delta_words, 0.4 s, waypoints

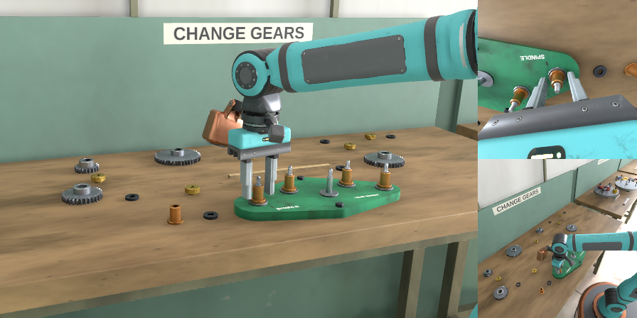R 45 363 951, 1 100 0, -86 0 -51, 40. Base. Camera 408, 1 30 95, 100 -2 0

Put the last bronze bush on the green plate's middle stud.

R right 1 up 7 B500500500
